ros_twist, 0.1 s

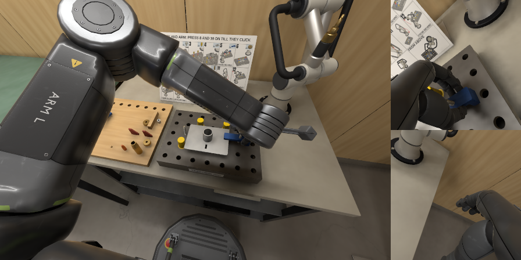R 348 -422 241, 0 0 -100, 99 -17 0, 96, tips 15 -12 123, 21 106 124, 4 106 125, -13 107 122, -28 104 102. L 449 -79 81, 0 3 -100, -100 -3 0, 19, tips 15 -31 124, 24 -64 125, 6 -65 125, -10 -43 56, -22 -41 51. Base. Head 12 44. Camera 152 14 495, 58 15 -80, 20 -98 -4

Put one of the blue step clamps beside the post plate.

right_twist: {linear: {x: 0.000, y: 0.000, z: 0.000}, angular: {x: 0.00, y: 0.00, z: 0.00}}
right_gripper: {position: 0.096}
right_thumb: {thumb_x: 0.000, thumb_y: 0.000, thumb_z: 0.000}
right_index: {index_x: 0.000, index_y: 0.000, index_z: 0.000}
right_middle: {middle_x: 0.000, middle_y: 0.000, middle_z: 0.000}
right_ring: {ring_x: 0.000, ring_y: 0.000, ring_z: 0.000}
right_little: {little_x: 0.000, little_y: 0.000, little_z: 0.000}
left_twist: {linear: {x: 0.000, y: 0.000, z: 0.000}, angular: {x: 0.00, y: 0.00, z: 0.00}}
left_gripper: {position: 0.004}
left_thumb: {thumb_x: -0.022, thumb_y: 0.141, thumb_z: 0.071}
left_index: {index_x: 0.004, index_y: -0.079, index_z: 0.027}
left_middle: {middle_x: 0.011, middle_y: -0.068, middle_z: 0.029}
left_ring: {ring_x: 0.000, ring_y: 0.000, ring_z: 0.000}
left_little: {little_x: 0.000, little_y: 0.000, little_z: 0.000}
cmd_vel: {linear: {x: 0.000, y: 0.000}, angular: {z: 0.00}}
head: {pan: 0.00, tilt: 0.00}
